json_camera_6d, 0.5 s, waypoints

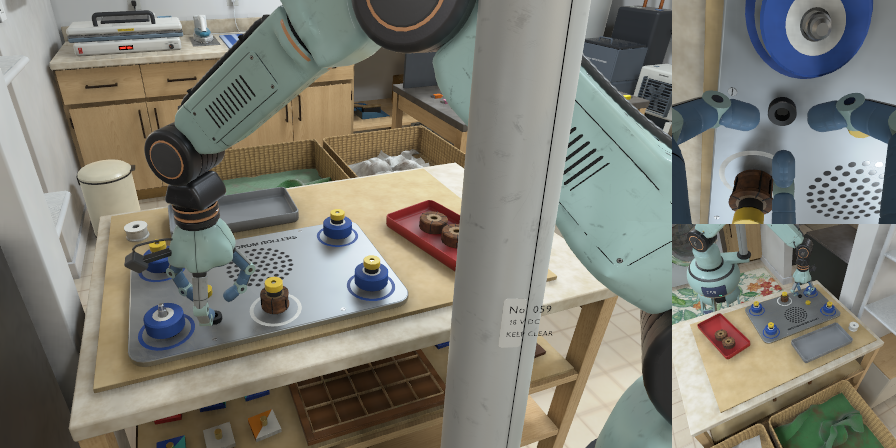R -187 124 734, 0 87 50, -8 -50 86, 38, tips 0 -27 133, 23 13 132, -24 13 132. Base. Camera 524, 0 -86 -50
{"arm": {"position": [-0.187, 0.124, 0.734], "rotation": [-0.997, 0.040, -0.064, -0.075, -0.498, 0.864], "gripper": 0.038, "thumb": [0.000, -0.027, 0.133], "index": [0.023, 0.013, 0.132], "middle": [-0.024, 0.013, 0.132]}, "base": [0.000, 0.000, 0.000]}

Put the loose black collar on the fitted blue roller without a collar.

{"arm": {"position": [-0.186, 0.135, 0.741], "rotation": [-0.997, 0.045, -0.062, -0.076, -0.498, 0.864], "gripper": 0.031, "thumb": [0.000, -0.022, 0.133], "index": [0.019, 0.011, 0.132], "middle": [-0.020, 0.011, 0.132]}, "base": [0.000, 0.000, 0.000]}
